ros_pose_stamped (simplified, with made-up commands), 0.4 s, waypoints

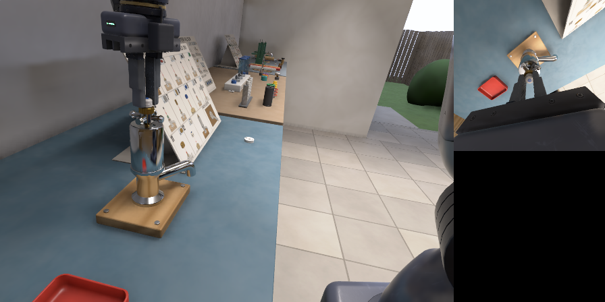R 446 -272 1074, -1 0 -100, -57 -82 0, 17. Camera 353 172 1194, -10 -90 -42, -99 6 11
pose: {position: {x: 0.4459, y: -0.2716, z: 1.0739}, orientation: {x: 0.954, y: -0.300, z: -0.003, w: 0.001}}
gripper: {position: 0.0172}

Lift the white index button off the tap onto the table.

pose: {position: {x: 0.4468, y: -0.2704, z: 1.0875}, orientation: {x: 0.954, y: -0.300, z: -0.002, w: 0.001}}
gripper: {position: 0.0000}
